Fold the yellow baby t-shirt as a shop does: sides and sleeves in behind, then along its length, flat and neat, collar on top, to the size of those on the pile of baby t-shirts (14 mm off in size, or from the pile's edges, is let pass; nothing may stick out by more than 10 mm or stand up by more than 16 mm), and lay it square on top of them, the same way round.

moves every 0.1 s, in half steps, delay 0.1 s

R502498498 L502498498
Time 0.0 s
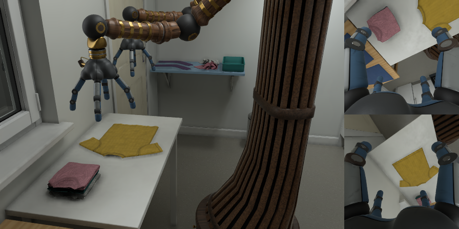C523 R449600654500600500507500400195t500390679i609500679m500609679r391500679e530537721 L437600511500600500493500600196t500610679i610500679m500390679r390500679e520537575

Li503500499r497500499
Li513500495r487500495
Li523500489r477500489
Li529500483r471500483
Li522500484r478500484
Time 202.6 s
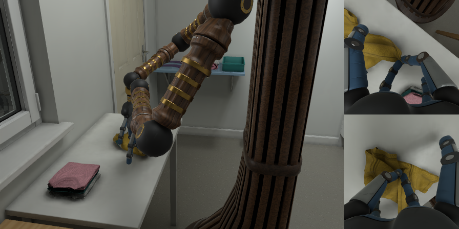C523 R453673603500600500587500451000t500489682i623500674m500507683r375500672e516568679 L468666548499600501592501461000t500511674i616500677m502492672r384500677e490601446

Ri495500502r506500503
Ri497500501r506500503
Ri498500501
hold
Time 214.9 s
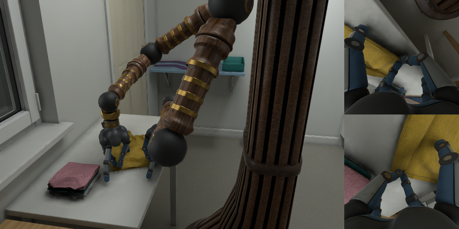C523 R443674530505600501597495477000t500490682i615500677m500507683r384500677e478573622 L481676537470595501595530489000t500511675i616500677m503492672r384500677e500602433

hold
Rm500454467 Lt500483488
Rt500523484i508500496m500466477r492500497
Rt500501495i520500489m500494493r480500489
Rt500489499i520500489m500511498r478500487
Rt500488499i520500486m500519499r484500489
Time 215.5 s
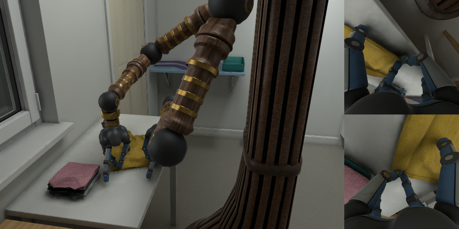C523 R443674530505600501597495477000t500489681i624500673m500508682r375500673e478573622 L481676537470595501595530489000t500511675i616500677m503492673r384500677e500602433

Rt500490499i514500489m500517497r488500490
Rt500498499m500508499r495500495
Rm500500499r493500494
Ri501500499m500498501
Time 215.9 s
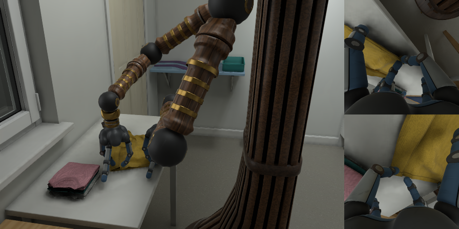C523 R443674530505600501597495477025t500478679i645500658m500523678r360500663e478573622 L481676537470595501595530489000t500511675i616500677m503492673r384500677e500602433

Rt500501500r495500496
Rt500497500m500502500r498500498
R506496499m500503500r499500499
R506492499
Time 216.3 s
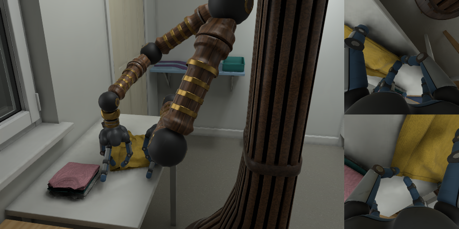C523 R443674530505600501597495477023t500478679i646500658m500522679r355500659e478573622 L481676537470595501595530489000t500511675i616500677m503492673r384500677e500602433

R504492501
R500492502
R500490502
R501486504
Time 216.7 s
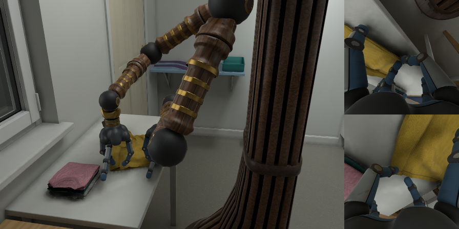C523 R444672530505600501597495477029t500476679i646500658m500524679r354500658e477573622 L481676537470595501595530489000t500511675i616500677m503492673r384500677e500602433

R503484504
R503484504
R505484503
R505482503
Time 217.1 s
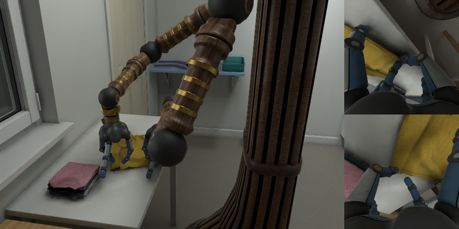C523 R443669530505600501597495477029t500476679i646500658m500524679r354500658e477572623 L481676537470595501595530489000t500511675i616500677m503492673r384500677e500602433

R503480506
R503480508
R503480508500502500500
R504480512
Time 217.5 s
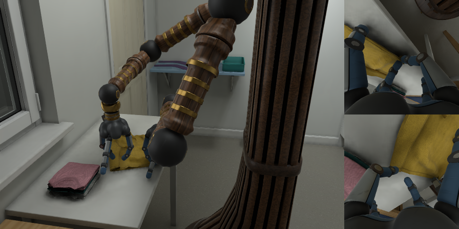C523 R444665531505600501597495477029t500476679i646500658m500524679r354500658e477570625 L481676537470595501595530489000t500511675i616500677m503492673r384500677e500602433

R505478519500504500500e497488519
R504478528500508500500
R504478538500514500500
R503476548500516500500
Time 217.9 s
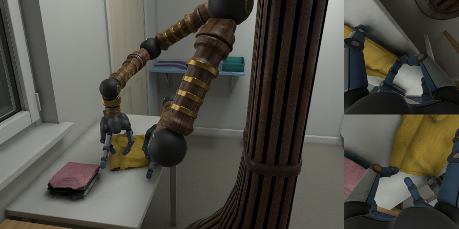C523 R444661535505600500596496474029t500476679i646500658m500524679r354500658e477569630 L481676537470595501595530489000t500511675i616500677m503492673r384500677e500602433

R503476556500518500500
R503478560500522500500
R504482564502524502500
R504484564502526502500
